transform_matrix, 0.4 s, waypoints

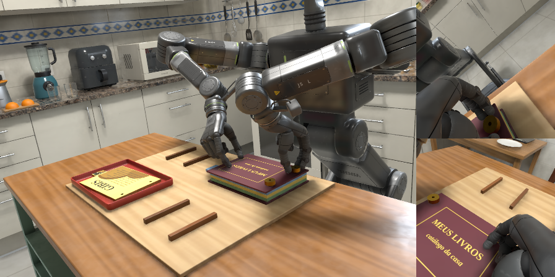R 431 -2 56, -13 46 -88, 96 28 1, 31, tips 17 15 124, 16 79 125, 6 44 72, -10 40 64, -21 39 58. L 393 169 61, 0 0 -100, 100 -9 0, 25, tips 15 -26 124, 23 -66 125, 6 -68 125, -10 -43 56, -22 -42 51. Base. Camera 1058 671 395, -61 -74 -29, -75 65 -12
right matrix: -0.250 0.960 -0.128 0.431 0.845 0.281 0.455 -0.002 0.473 0.005 -0.881 0.056; gripper: 0.031; thumb: 0.017 0.015 0.124; index: 0.016 0.079 0.125; middle: 0.006 0.044 0.072; ring: -0.010 0.040 0.064; little: -0.021 0.039 0.058
left matrix: 0.094 0.996 0.004 0.393 0.996 -0.094 0.003 0.169 0.004 0.003 -1.000 0.061; gripper: 0.025; thumb: 0.015 -0.026 0.124; index: 0.023 -0.066 0.125; middle: 0.006 -0.068 0.125; ring: -0.010 -0.043 0.056; little: -0.022 -0.042 0.051
base: 0.000 0.000 0.000

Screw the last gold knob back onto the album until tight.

right matrix: -0.246 0.961 -0.129 0.430 0.848 0.278 0.451 -0.002 0.469 0.001 -0.883 0.052; gripper: 0.032; thumb: 0.015 0.015 0.124; index: 0.015 0.079 0.126; middle: 0.006 0.044 0.071
left matrix: -0.712 0.702 0.005 0.393 0.702 0.712 0.003 0.170 -0.001 0.005 -1.000 0.061; gripper: 0.030; thumb: 0.015 -0.025 0.124; index: 0.024 -0.070 0.125; middle: 0.006 -0.070 0.125; ring: -0.010 -0.041 0.063; little: -0.021 -0.039 0.057
